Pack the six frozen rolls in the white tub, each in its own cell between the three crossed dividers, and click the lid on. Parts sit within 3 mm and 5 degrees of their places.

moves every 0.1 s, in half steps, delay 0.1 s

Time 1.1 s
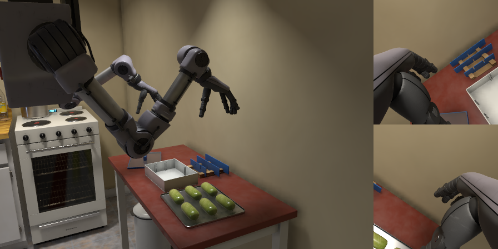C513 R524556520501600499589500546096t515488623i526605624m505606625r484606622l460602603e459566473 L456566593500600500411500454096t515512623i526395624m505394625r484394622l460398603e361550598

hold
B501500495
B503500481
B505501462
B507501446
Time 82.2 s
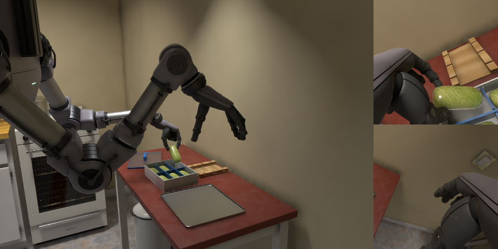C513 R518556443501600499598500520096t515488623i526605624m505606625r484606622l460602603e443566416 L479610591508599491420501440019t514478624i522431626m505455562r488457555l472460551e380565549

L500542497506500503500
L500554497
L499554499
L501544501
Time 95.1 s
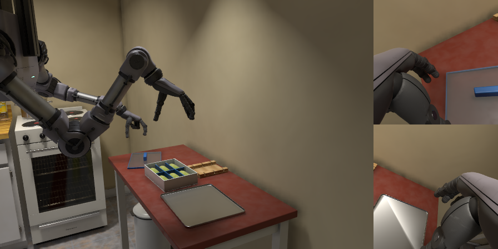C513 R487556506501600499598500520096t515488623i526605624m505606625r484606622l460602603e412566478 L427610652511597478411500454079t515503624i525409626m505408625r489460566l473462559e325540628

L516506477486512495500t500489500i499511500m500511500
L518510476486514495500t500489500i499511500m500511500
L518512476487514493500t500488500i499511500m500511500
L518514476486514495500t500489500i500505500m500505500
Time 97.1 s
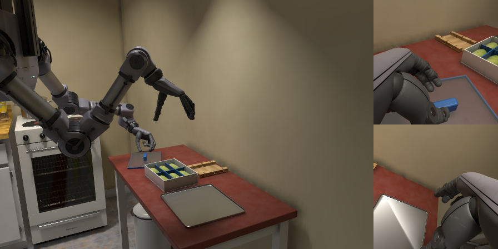C513 R487556505501600499598500520096t515488623i526605624m505606625r484606622l460602603e412567478 L441625632508576436400504492035t515478624i523428625m505428625r489460566l473462560e354560616

hold
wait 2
L499500499
hold
hold
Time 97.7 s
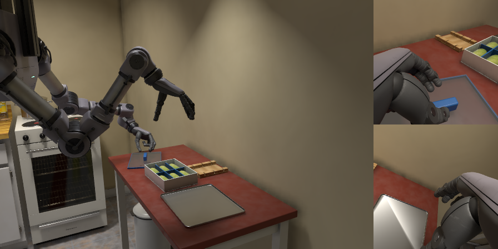C513 R487556505501600499598500520096t515488623i526605624m505606625r484606622l460602603e412566478 L441625632508577436400504492035t515478624i523428625m505428625r489460566l473462560e354560616

hold
L500512500t500498500i500502500m500501500
L500522500t500495500i499505500m500505500
L501528499
L501528499t500496500i499505500m500505500
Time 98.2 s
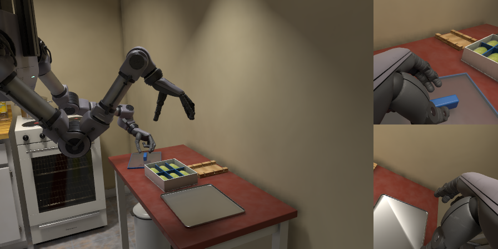C513 R487556505501600499598500520096t515488623i526605624m505606625r484606622l460602603e412566478 L441628632508577436400504491032t515477624i523429625m505429625r489460566l473462560e355561615

L501524499t500497500i499506500m500505500
L501518499t500497500m500505500
L500510500500502500500t500497500i499506500m500505500
Lt500496500i499506500m500505500
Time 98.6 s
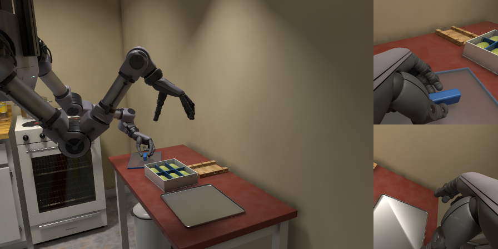C513 R487556505501600499598500520096t515488623i526605624m505606625r484606622l460602603e412566478 L441633632508577436400504492021t515472624i522436626m505436625r489460566l473462560e360561614

Lt500496500i499506500m500505500
Lt500496500i500502499m500505500
Lt500501500m500505500
Lm500505500
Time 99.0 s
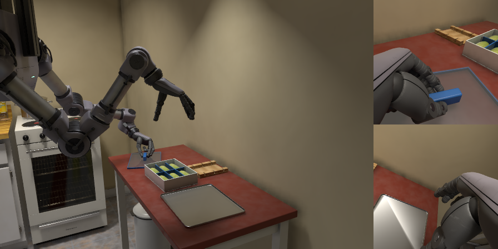C513 R487556505501600499598500520096t515488623i526605624m505606625r484606622l460602603e412566478 L441633632508577436400504492013t515470625i521441626m505441625r489460566l473462560e361561614

Lt501490497i499506499m500504498r500500499
Lt503472490i499513496m500510494r500500497l500500498
L500498500t505459480i498520492m500516490
L500478500i498520491r500500497l500500497
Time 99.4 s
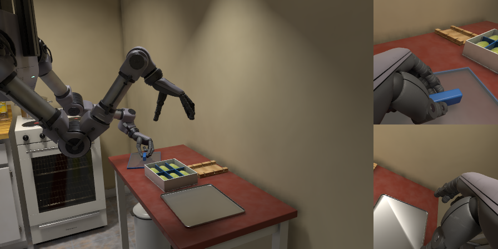C513 R487556505501600499598500520096t515488623i526605624m505606625r484606622l460602603e412567478 L441633632508577436400504492011t515469624i521443625m505443625r489460565l473462559e361561614

L501452499500498500500t504469487i499516493m500513493r500500497
L507426490500496500500t504471488l500500498
L518414473500492500500r500500497l500500498
L531424444500488500500t504467485i499518492m500515492r500500497l500500498
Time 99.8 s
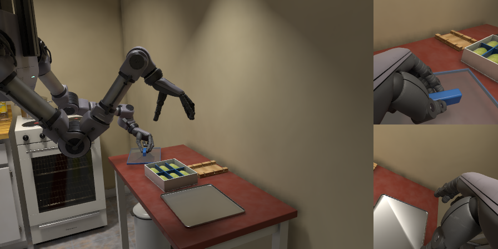C513 R487556505501600499598500520096t515488623i526605624m505606625r484606622l460602603e412566478 L441624632509577437400504491010t515468624i521443625m505443625r489460561l473462556e353560616

L544438420497486500500t505463482i498520491m500516491l500500498
L552454406497484500500t506460479i498522490m500518490r500499497l500499498
L555464405499482499500l500499498
L554474403499480499500m500518489l500499498
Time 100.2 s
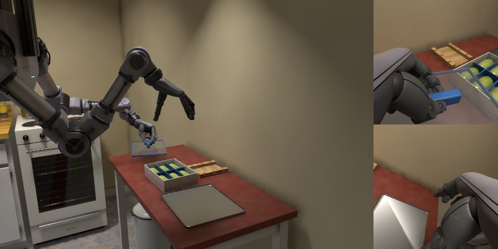C513 R487556505501600499598500520096t515488623i526605624m505606625r484606622l460602603e412566478 L449611617514577438402503482009t514467624i521443625m505443625r488459558l473462554e344562614

L554480403499480499500i498522489r500499499l500499498
L557484403501480499500
L559492401501480499500
L557502400500482500500
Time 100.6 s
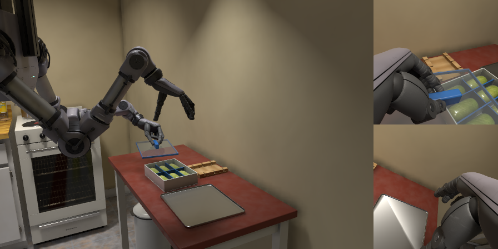C513 R487556505501600499598500520096t515488623i526605624m505606625r484606622l460602603e412566478 L461606598523577440405504468009t515467624i521443625m505443625r488458556l472461551e348575596

L556512404500482500500
L552528411500484500500
L548542418500486500500
L530548446501490501500
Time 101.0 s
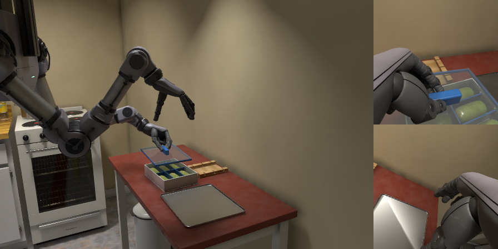C513 R487556505501600499598500520096t515488623i526605624m505606625r484606622l460602603e412566478 L473609578531576443410504456009t515467624i521443625m505443625r488458556l472461551e359583568

L516542471501492499500
L504528493
L499512499500498500500
hold
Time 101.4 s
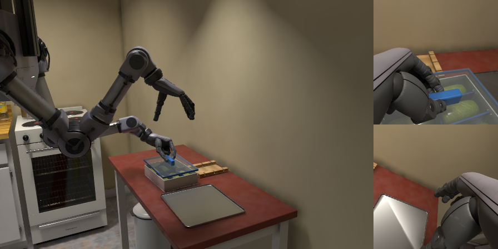C513 R487556505501600499598500520096t515488623i526605624m505606625r484606622l460602603e412566478 L477617570534577445413504451009t514467624i521443625m505443625r488458556l472461551e362584557

L500498500
hold
L497498497500498494500
L493500493500496492500
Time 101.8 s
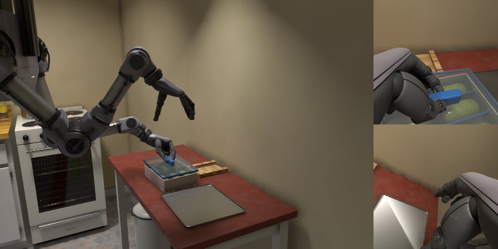C513 R487556505501600499598500520096t515488623i526605624m505606625r484606622l460602603e412566478 L477617570534577446413504451009t515467624i521443625m505443625r488458556l472461551e362584557

L493504493501498493500
L498504496503500494500
L500506500
L500510500
